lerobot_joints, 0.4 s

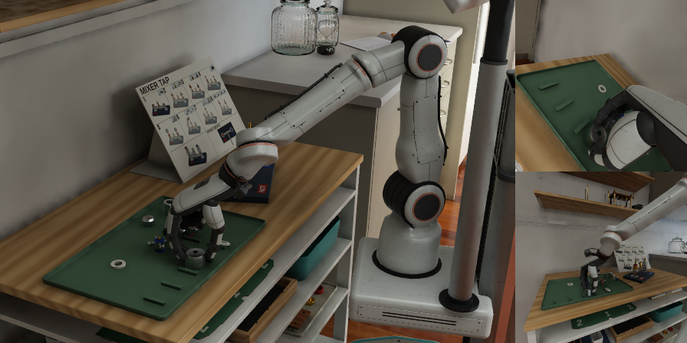R joints -31 -2 123 -43 34 45, 534 235 38, 0 0 -100, 100 7 0, 38, tips 21 37 177, 34 97 178, 9 95 178, -14 57 92, -30 56 83. Torso joints 296. Base. Camera 106 1601 857, 19 -90 -40, -98 -21 1
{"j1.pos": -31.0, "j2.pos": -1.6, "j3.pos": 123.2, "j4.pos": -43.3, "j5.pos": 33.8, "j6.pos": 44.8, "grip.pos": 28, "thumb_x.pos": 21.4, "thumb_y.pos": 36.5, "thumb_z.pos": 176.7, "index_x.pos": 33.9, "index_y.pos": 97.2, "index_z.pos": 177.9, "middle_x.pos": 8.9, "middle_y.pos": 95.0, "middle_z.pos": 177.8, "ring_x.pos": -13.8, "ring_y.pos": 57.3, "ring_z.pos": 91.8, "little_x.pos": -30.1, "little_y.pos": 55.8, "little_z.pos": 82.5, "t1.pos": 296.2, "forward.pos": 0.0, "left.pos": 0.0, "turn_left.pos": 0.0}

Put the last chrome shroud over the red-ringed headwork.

{"j1.pos": -30.9, "j2.pos": -2.7, "j3.pos": 122.2, "j4.pos": -41.8, "j5.pos": 35.8, "j6.pos": 41.8, "grip.pos": 17, "thumb_x.pos": 22.2, "thumb_y.pos": 48.5, "thumb_z.pos": 174.4, "index_x.pos": 32.9, "index_y.pos": 89.2, "index_z.pos": 176.2, "middle_x.pos": 8.9, "middle_y.pos": 89.0, "middle_z.pos": 175.8, "ring_x.pos": -13.7, "ring_y.pos": 56.9, "ring_z.pos": 85.3, "little_x.pos": -28.7, "little_y.pos": 56.7, "little_z.pos": 77.0, "t1.pos": 296.2, "forward.pos": 0.0, "left.pos": 0.1, "turn_left.pos": 0.0}
